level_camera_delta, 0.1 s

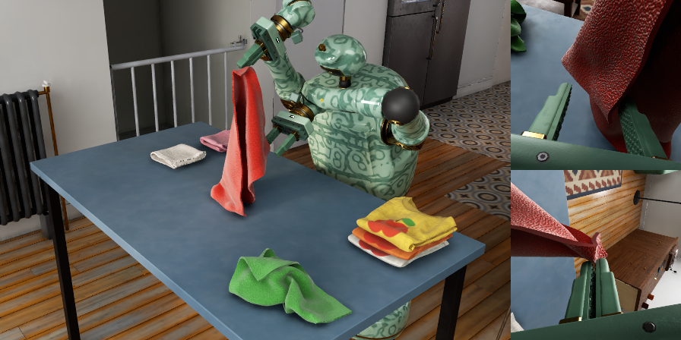R -30 327 1442, -69 61 -39, -35 -75 -56, 3. L 47 559 1438, -62 53 -57, -68 0 74, 50. Base. Camera 1553, 0 40 92, 100 0 0

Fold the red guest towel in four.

R500500500500500500501 L491507492500500500500 B500500500
